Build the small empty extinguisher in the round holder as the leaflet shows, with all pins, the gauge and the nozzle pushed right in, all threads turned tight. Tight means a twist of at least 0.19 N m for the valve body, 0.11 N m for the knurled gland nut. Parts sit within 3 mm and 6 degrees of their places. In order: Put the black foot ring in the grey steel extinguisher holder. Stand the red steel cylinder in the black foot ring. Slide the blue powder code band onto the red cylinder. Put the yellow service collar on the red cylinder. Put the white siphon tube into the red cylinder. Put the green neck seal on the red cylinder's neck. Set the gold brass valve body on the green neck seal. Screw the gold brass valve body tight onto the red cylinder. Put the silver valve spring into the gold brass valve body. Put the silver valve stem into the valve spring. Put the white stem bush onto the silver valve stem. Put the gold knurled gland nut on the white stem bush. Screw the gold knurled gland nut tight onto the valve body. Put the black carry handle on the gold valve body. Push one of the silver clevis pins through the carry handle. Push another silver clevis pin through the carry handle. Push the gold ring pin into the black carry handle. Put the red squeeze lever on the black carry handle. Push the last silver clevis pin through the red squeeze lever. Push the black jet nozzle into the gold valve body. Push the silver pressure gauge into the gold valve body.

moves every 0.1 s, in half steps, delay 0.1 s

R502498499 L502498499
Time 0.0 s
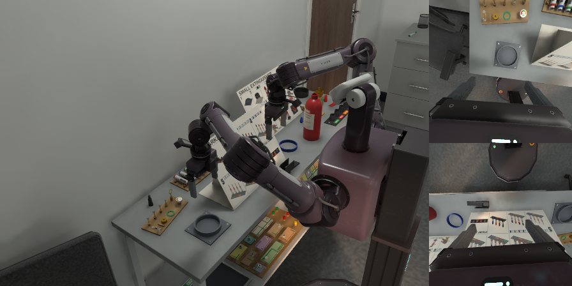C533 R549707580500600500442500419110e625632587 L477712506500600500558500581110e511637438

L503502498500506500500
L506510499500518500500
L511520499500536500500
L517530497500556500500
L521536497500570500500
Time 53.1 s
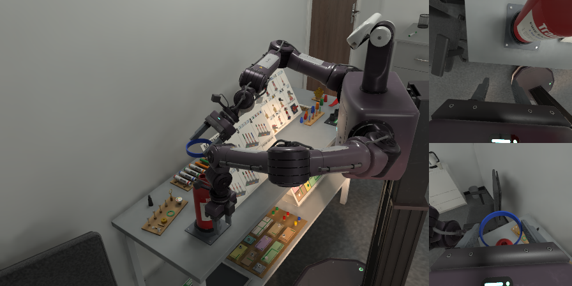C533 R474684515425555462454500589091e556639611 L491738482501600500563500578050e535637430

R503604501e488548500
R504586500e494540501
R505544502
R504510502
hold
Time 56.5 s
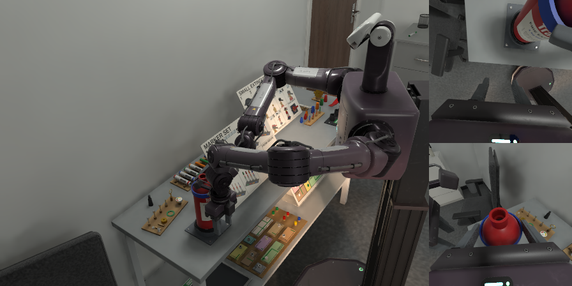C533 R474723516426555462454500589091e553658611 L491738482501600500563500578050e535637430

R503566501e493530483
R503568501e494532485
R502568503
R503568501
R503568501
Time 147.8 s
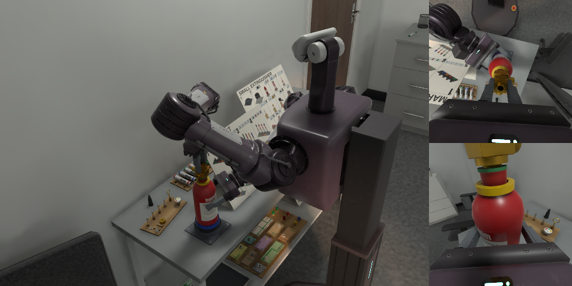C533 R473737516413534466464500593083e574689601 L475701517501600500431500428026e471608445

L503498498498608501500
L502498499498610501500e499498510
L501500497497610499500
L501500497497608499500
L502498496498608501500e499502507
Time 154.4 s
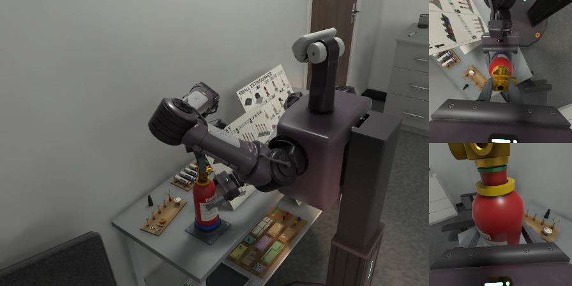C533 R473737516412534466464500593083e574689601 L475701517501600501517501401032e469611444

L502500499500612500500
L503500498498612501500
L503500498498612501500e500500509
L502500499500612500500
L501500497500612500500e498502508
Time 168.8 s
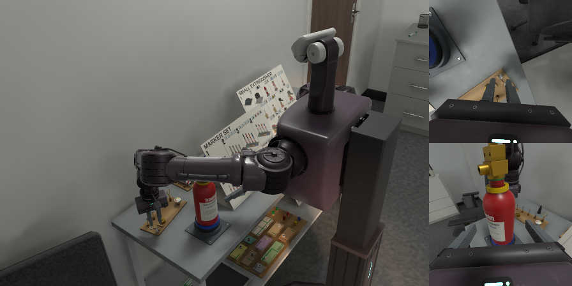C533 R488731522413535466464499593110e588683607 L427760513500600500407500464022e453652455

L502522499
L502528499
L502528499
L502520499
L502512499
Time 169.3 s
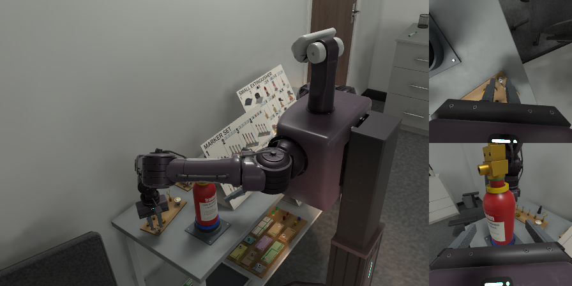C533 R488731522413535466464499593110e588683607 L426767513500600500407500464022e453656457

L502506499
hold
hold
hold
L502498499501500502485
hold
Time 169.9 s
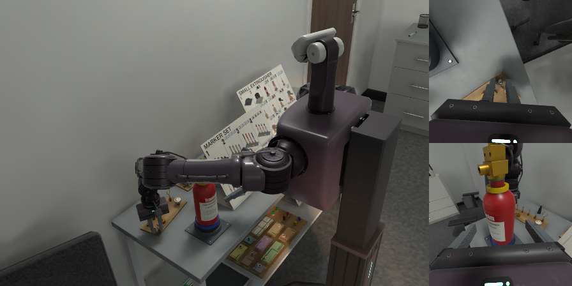C533 R488731522413535466464499593110e588683607 L427768513500600500407500464022e453657457

hold
hold
hold
hold
hold
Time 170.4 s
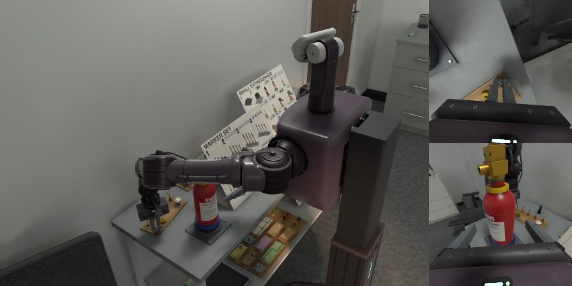C533 R488731522413535466464499593110e588683607 L427768513500600500407500464009e453657457

L503498501500500500497
L503496501
L502490499
L504476500
L510460506
L520444514
L532428521
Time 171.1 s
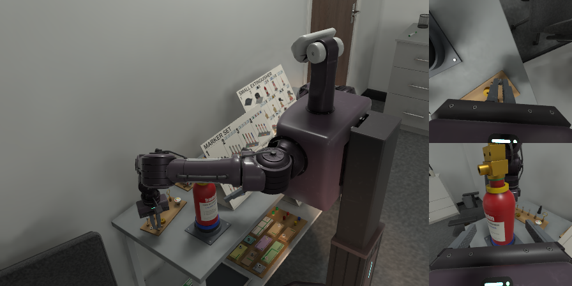C533 R488731522413535466464499593110e588683607 L428762514500600500407500464009e453653455

L539418524500496500500
L544412526499492498500
L547408522499484498500e506458503
L546408520500472500500e507460505
L547406517500464500500e510454501
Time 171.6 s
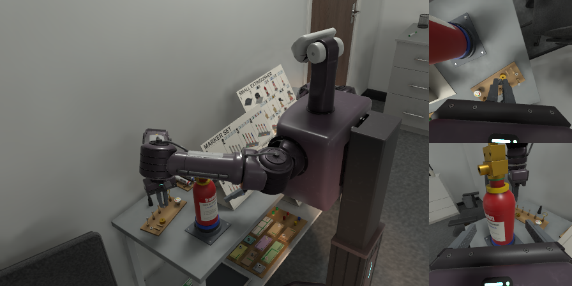C533 R488731522413535466464499593110e588683607 L438739521500600500411500455009e455642453

L548406512499460498500e517436506
L549406509499456498500e522432506
L550408506499454498500e525432504
L554408502499452498500e532428500
R502500499 L554410495500450500500e536428495
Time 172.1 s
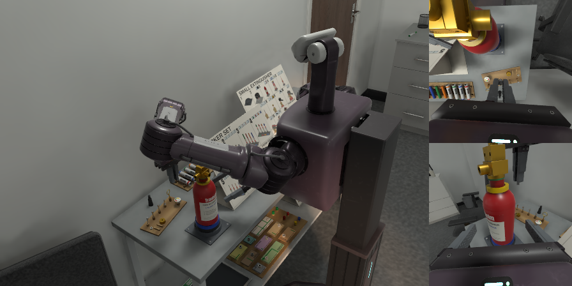C533 R488730522413535466464499593110e588683607 L451713525500600501436500423009e461623452

L559416487500446500500e536438487
L565422481499440498500e540440482
L567436476499436498500e536452478
L566454470499438498500e526466474
L555474471499448498500e520478475
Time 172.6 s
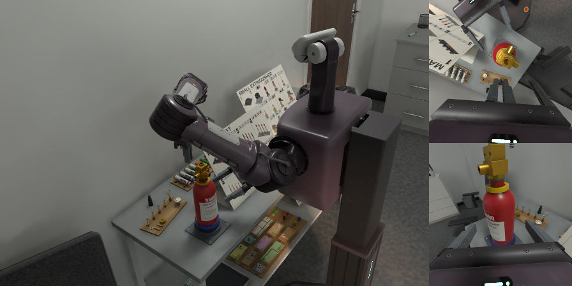C533 R488731522413535466464499593110e588683607 L468693521500600500486500401009e471608445

L538488478499464498500e509490483
L522496485499480498500
L509500492500490500500
hold
hold
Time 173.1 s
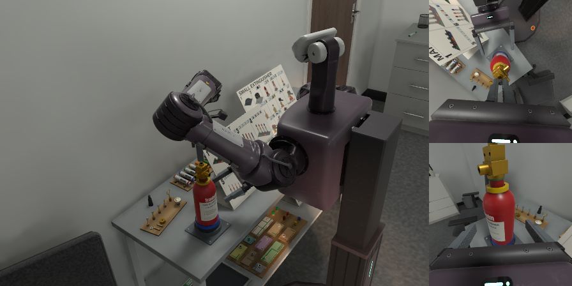C533 R488731522413535466464499593110e588683607 L475690516500600500510500401009e472607442

hold
L504500500
L505504502
L504506502499500503500
L503506501
L503506498501500502500
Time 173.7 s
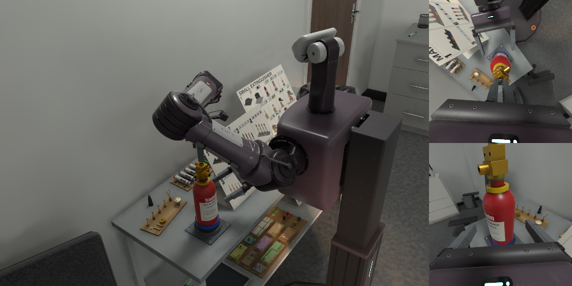C533 R488731522413535466464499593110e588683607 L476692517499600500511500401009e472607443

L503506498
L502506499
L502508499
L502508499
L502506499
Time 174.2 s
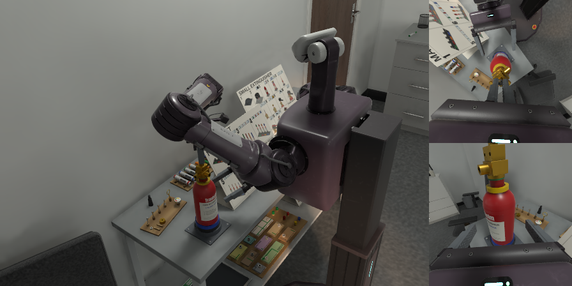C533 R488731522413535466464499593110e588683607 L476694517499600500510500401009e471608443

L502504499
L503504498
hold
hold
L502498499
hold
L502498499500500500511
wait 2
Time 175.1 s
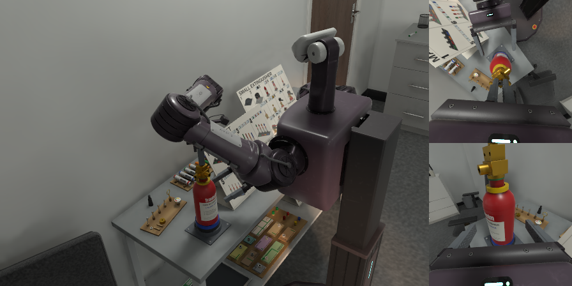C533 R488731522413535466464499593110e588683607 L476695517499600500510500401009e471609443

hold
hold
hold
hold
L502490499
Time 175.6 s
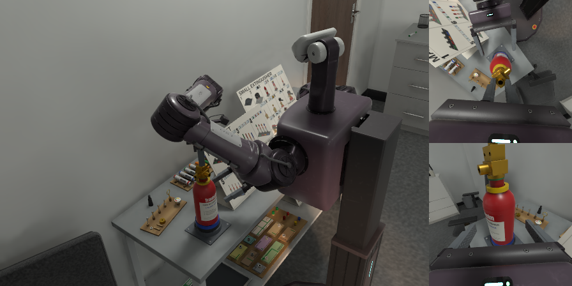C533 R488731522413535466464499593110e588683607 L476695517499600500510500401020e471609443

L502482499
L496472505500498500500
L485468513500496500500
L463486528500494500500
L445514540500492500500e497502548
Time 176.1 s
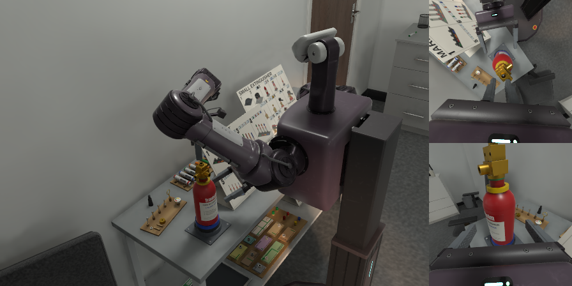C533 R488731522413535466464499593110e588683607 L473689519499600500513501401020e472607444

L435540548500492500500e491512558
L434558549500492500500e483524563
L434568546500492500500e481534564
L438574544501494502500e481540564
L443580541501494502500e476554559
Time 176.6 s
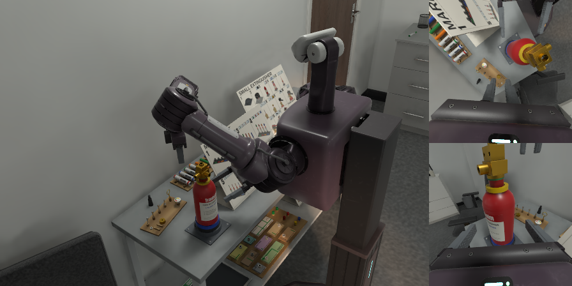C533 R488731522413535466464500593110e588683607 L454703532500600499520499402020e469611459

L446582539503494501500e472566557
L447586537503496501500e475574553
L451590535501496502500e480580555
L458594531501494502500e487582554
L463596528e493584552
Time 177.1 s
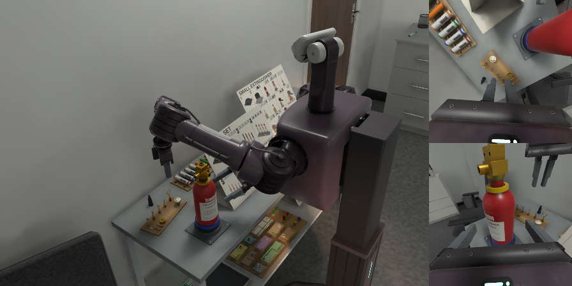C533 R488731522413535466464499593110e588683607 L438729543500600500525500403020e462633476

L466598526502496499500e499590551
L472596520502494499500e506586547
L480584514501496502500e511574540
L487564510501498502500e512558533
L494536506e511534524
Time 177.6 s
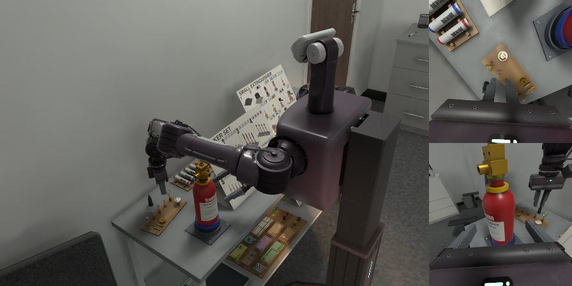C533 R488731522413535466464499593110e588683607 L431752548500600500528499404020e462650486

L498516501
L502504499
hold
hold
hold
hold
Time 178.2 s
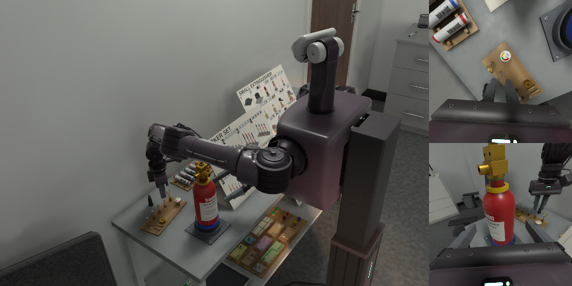C533 R488731522413535466464500593110e588683607 L430755549500600500529500404020e463654488

hold
L502498495
hold
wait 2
L502504499
L503512498
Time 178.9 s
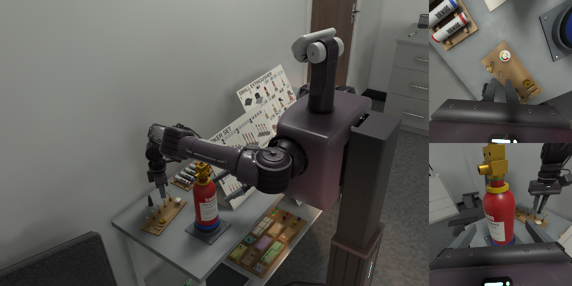C533 R488731522413535466464499593110e588683607 L430755549500600500529500404020e463655488

L503524498
L503530498
L501526497
L501520497e508526509
L502512496e504524507
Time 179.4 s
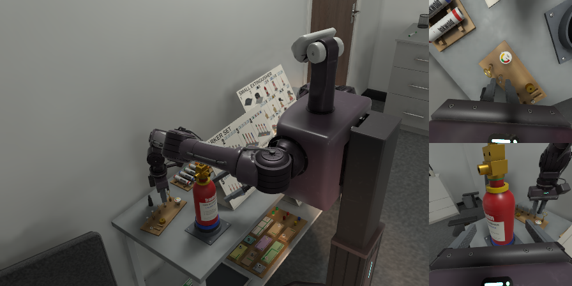C533 R488731522413535466464499593110e588683607 L430762549500600500529500404020e464660489

L503508498
hold
hold
L502498496
hold
L502498496500498500480
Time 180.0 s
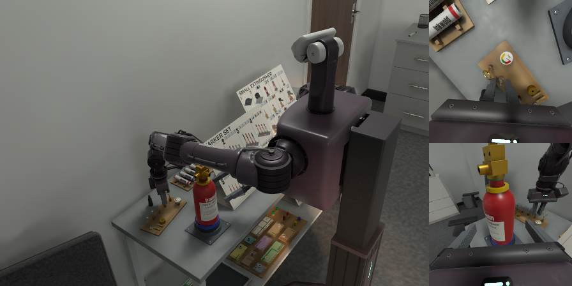C533 R488731522413535466464499593110e588683607 L430764549500600500529500404020e464661489

hold
hold
hold
hold
hold
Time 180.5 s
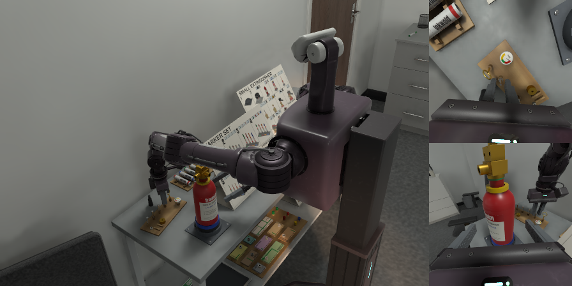C533 R488731522413535466464499593110e588683607 L430764549500600500530500404005e464661489

hold
hold
hold
L503490498
L503482498
L501468497
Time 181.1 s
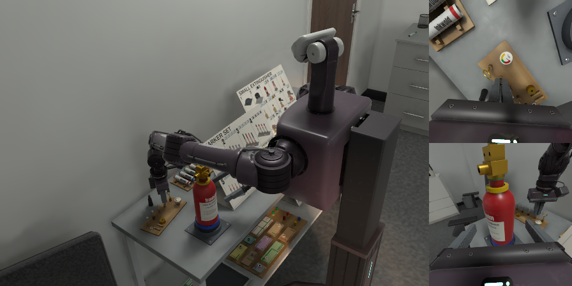C533 R488731522413535466464499593110e588683607 L431762549500600500530500404004e464660489

L501458497
L501458497
L503460498
L505456497
L510446497
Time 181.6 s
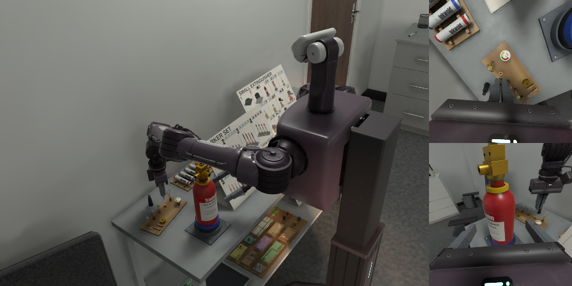C533 R488731522413535466464499593110e588683607 L430753549500600500530500404004e462655487

L520428495
L536412495
L547404490
L554404486500498500500e501436474
L557406479e512416473
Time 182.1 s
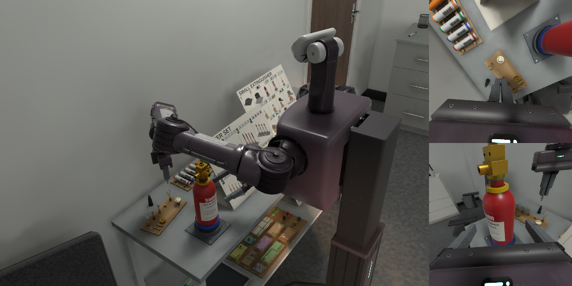C533 R488731522413535466464499593110e588683607 L440728548499600501530501405004e460639478

L560408473499498498500e517418470
L560410464e519426464
L559414458499498498500e518434458
L559418450e522436453
L560420448497498499500e529436449
